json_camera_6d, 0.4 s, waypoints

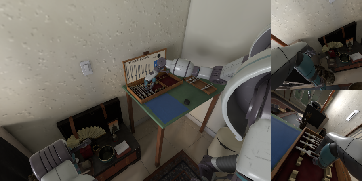R 120 -24 1186, -7 82 57, -90 19 -39, 6, tips 22 39 153, 24 76 155, 9 56 79. L -293 315 577, 5 79 61, 73 39 -56, 119, tips 21 13 152, 30 -130 154, 6 -130 154. Base. Camera 748, -5 -79 -61
{"right": {"position": [0.120, -0.024, 1.186], "rotation": [0.430, 0.536, -0.726, -0.900, 0.192, -0.391], "gripper": 0.006, "thumb": [0.022, 0.039, 0.153], "index": [0.024, 0.076, 0.155], "middle": [0.009, 0.056, 0.079]}, "left": {"position": [-0.293, 0.315, 0.577], "rotation": [0.678, -0.477, 0.559, 0.733, 0.387, -0.559], "gripper": 0.119, "thumb": [0.021, 0.013, 0.152], "index": [0.030, -0.130, 0.154], "middle": [0.006, -0.130, 0.154]}, "base": [0.000, 0.000, 0.000]}

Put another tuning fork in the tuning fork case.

{"right": {"position": [0.120, -0.024, 1.187], "rotation": [0.430, 0.536, -0.727, -0.900, 0.192, -0.391], "gripper": 0.009, "thumb": [0.022, 0.037, 0.153], "index": [0.024, 0.077, 0.155], "middle": [0.009, 0.056, 0.079]}, "left": {"position": [-0.293, 0.314, 0.577], "rotation": [0.678, -0.477, 0.559, 0.733, 0.387, -0.559], "gripper": 0.119, "thumb": [0.021, 0.013, 0.152], "index": [0.030, -0.130, 0.154], "middle": [0.006, -0.130, 0.154]}, "base": [0.000, 0.000, 0.000]}
